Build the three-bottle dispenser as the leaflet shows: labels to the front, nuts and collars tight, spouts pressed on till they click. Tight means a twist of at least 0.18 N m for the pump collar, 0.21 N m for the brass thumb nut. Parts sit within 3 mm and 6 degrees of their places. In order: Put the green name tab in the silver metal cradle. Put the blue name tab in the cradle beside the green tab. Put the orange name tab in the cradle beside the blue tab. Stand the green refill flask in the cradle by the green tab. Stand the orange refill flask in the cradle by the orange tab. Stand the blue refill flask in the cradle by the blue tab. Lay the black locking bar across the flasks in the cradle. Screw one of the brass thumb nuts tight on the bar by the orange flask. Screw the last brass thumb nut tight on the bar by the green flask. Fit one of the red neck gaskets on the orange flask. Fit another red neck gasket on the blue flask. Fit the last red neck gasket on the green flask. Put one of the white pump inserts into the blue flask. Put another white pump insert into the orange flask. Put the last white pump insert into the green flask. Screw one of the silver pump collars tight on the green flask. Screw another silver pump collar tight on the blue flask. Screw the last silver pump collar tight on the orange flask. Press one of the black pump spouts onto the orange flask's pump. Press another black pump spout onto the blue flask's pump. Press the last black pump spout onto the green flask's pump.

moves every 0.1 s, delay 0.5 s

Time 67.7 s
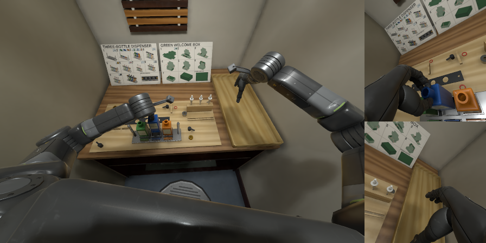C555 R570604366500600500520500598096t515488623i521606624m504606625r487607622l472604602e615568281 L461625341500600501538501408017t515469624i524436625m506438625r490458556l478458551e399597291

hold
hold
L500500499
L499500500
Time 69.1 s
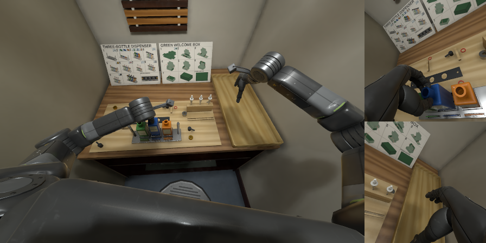C555 R570604366500600500520500598096t515488623i521606624m504606625r487607622l472604602e615568281 L461627339500600501537501407017t515469624i524436625m506438625r490458556l478458551e397597290

L500505499
L500505499
L500505499
L500505499
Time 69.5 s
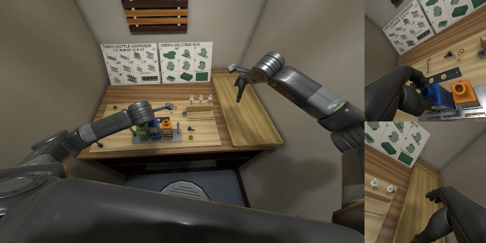C555 R570604366500600500520500598096t515488623i521606624m504606625r487607622l472604602e615568281 L461628339500600503535503406017t515469624i524436625m506438625r490458556l478458551e397597289

L500505499
L500505499
L500505499
L500504499
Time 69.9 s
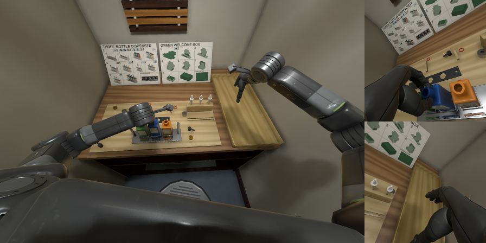C555 R570604366500600500520500598096t515488623i521606624m504606625r487607622l472604602e615568281 L461631339500600503535503406017t515469624i524436625m506438625r490458556l478458551e396598288

L500504499t501481494i498511497r500499499
L500504499t501488497i498507498m500506498
L500503499t500498500i500501500m500501500r500501500
Lt500501500i500499500m500499500r500501500
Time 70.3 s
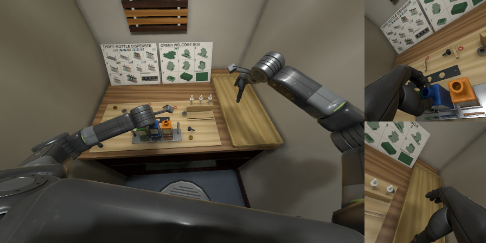C555 R570604366500600500520500598096t515488623i521606624m504606625r487607622l472604602e615568281 L461633339500600503535502406017t515469624i524436625m506438625r490458556l478458551e396599287

L500500499i501498500m500498500
Lt500501500i500498500m500498500
Lt500502500i500498500m500498500
Lt500507500i500493500m500491500r500501502l500501501
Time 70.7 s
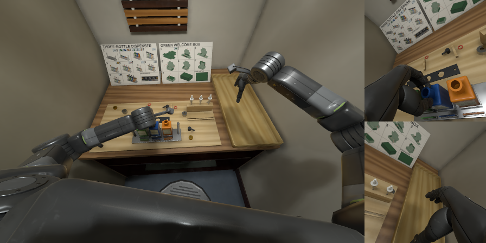C555 R570604366500600500520500598096t515488623i521606624m504606625r487607622l472604602e615568281 L461635339500600503535503406018t515470624i524436625m506438625r490457556l478458551e396599286

Lt500508500i500492500m500491500r500501506l501503503
Lr500501505l500502505
Ll500501503
Lt500502500r500500502l500500502
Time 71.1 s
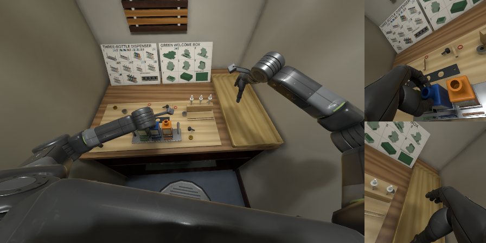C555 R570604366500600500520500598096t515488623i521606624m504606625r487607622l472604602e615568281 L461636339500600503535503406023t515472624i524434625m506435626r490458556l478458551e396599286

L500498499i499500500r500500502l501500502
L500496499
L500489499r500500502l500500502e499494505
L499482501t500497500i500503500m500504500r500500503l500500502
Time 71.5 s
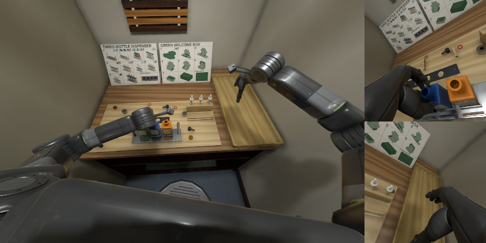C555 R570604366500600500520500598096t515488623i521606624m504606625r487607622l472604602e615568281 L461636339500600503535503406039t515479624i524426625m506426626r490460561l478461555e396599286

L492482510497503500500t500495500i500505500m500506500l500500502
L485490520494507500500i500505500
L478509529491510499500t500496500i500505500m500506500
L475529534490511499500t500496500i500505500m500506500
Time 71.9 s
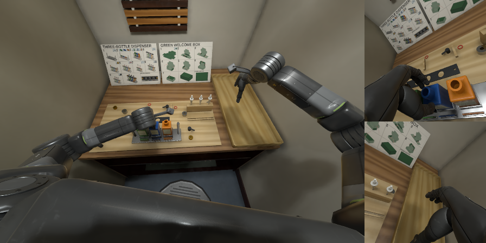C555 R570604366500600500520500598096t515488623i521606624m504606625r487607622l472604602e615568281 L461634339500600503535503406040t515481624i523426625m506426626r490460564l479461558e396598287

L473544535489511499500t501500500i500505500m500506500
L470558535489510499500t500493499i500505500m500506499
L474550534492510497500t500503500i500505500m500506500
L479541527493509498500t500503500i500505500m500505500
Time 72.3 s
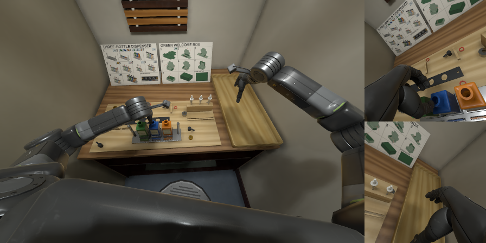C555 R570604366500600500520500598096t515488623i521606624m504606625r487607622l472604602e615568281 L456631347500600495527495404031t515477624i523431625m506432626r490460566l479461560e393593288

L486532518496506499500i500506500m500505500
L493522509498503499500i500506500m500506500
L497512503i500506500m500505500
L499505500500501500500i500506500m500504500
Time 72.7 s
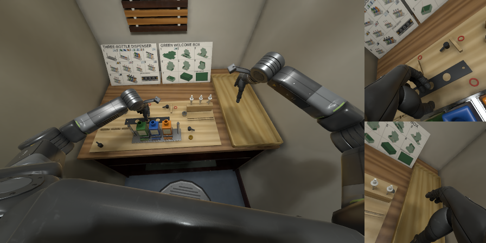C555 R570605366500600500520500598096t515488623i521606624m504606625r487607622l472604602e615568280 L446649360502598479512479403025t515479624i523438626m506440625r490459566l479461560e393593289

Lt500494499i500502499m500501499
Lt500488498i499503498m500503498r500500498l500500498
Lt500493500i500502500m500501500r499500500l501500500
Lt500495501
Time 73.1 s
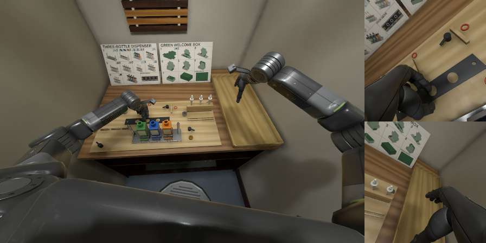C555 R570604365500600500520500598096t515488623i521606624m504606625r487607622l472604602e615568280 L441660366502596474506474404020t515480624i524445626m506447626r490459566l479461560e396595291

Lt500497501r500500501l500500501
Lt500494500
Lt500493500
L500503500t500494500
